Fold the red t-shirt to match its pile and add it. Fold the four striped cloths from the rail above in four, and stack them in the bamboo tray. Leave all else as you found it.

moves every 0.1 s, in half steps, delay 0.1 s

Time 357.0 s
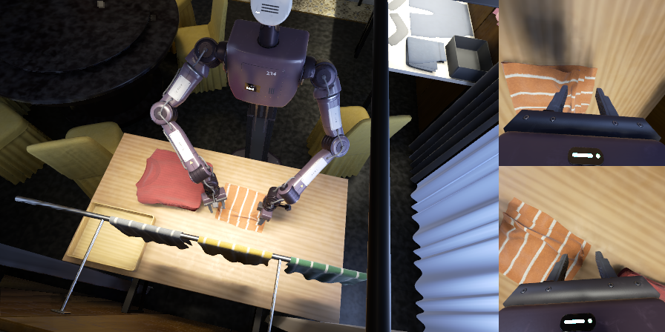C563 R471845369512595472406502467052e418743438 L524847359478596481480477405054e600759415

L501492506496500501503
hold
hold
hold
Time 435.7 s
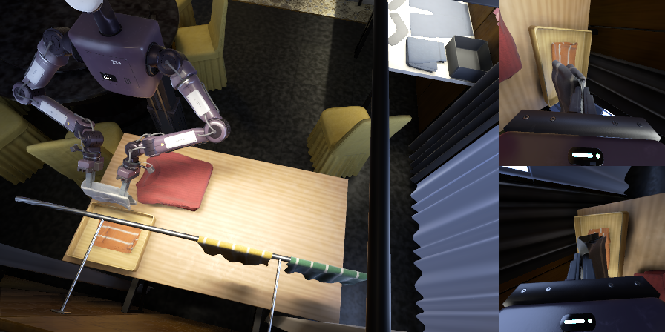C563 R332802378482567428514574565004e269752467 L370802370467566432486426435003e474740417

hold
hold
hold
hold
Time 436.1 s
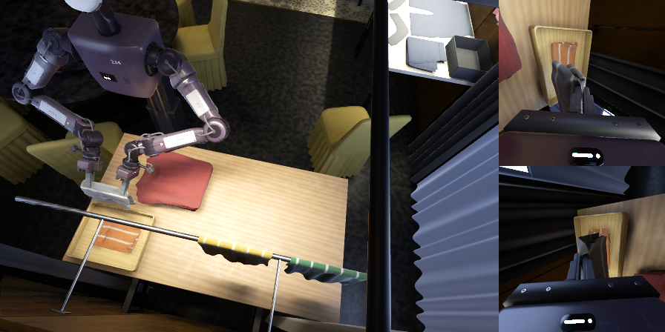C563 R332802378483567428515574565004e269752468 L369802370467566432485426435003e474740417

hold
hold
hold
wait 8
R498508474 L498508474
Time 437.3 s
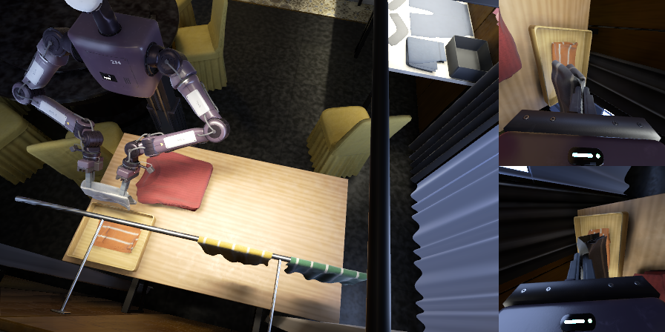C563 R332802378482567428514574565004e269752468 L369802370467566432486426435003e474740417

R498516445498500500500 L498518445498500500500
R498522435 L498520435498500500500
R498520433496500501500 L496518433
R496520435 L496518435496498501500
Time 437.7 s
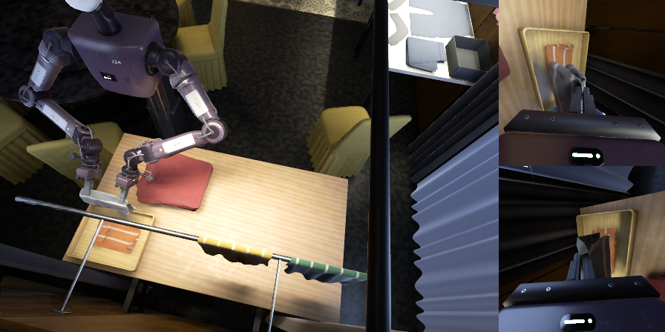C563 R332805368482566427514575565004e274757466 L369805360467565432486425435003e471742416

R496518435 L497518439
R497518437498498498500 L497518439
R497518437496498499500 L497518437498500498500e467502481
R493522438 L493522440496500499500e461504480
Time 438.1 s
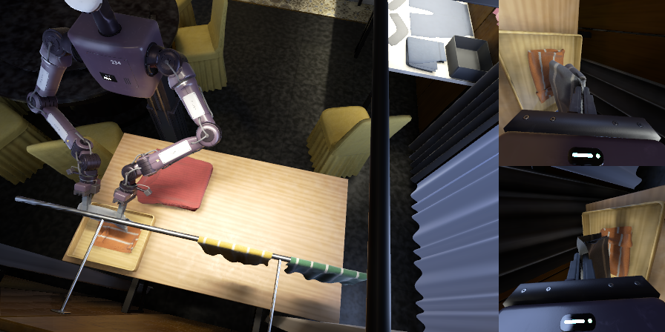C563 R331810353482565426514576564004e282760461 L368810344467564430487424436003e466744413

R489526441496500501500 L490526443e457508483
R488528445 L488528445498500500500
R488526445 L488528445496500501500
R488526445498500500500 L488526445
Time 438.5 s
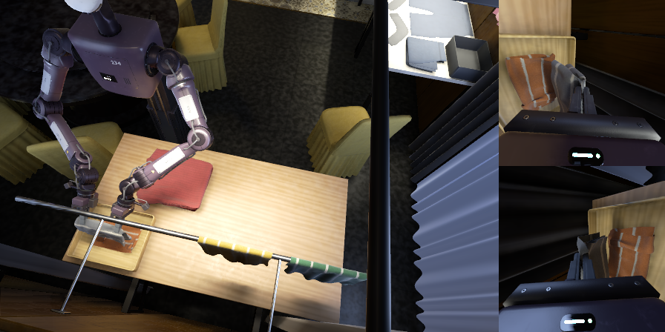C563 R329816339482563425513577562004e289761454 L366816331468563429487423438003e457745410

R488528443496500501500 L490526445498500500500
R488528443 L490526445498500500500
R489524449 L489526449496500501500
R494514471498500500500 L494514471
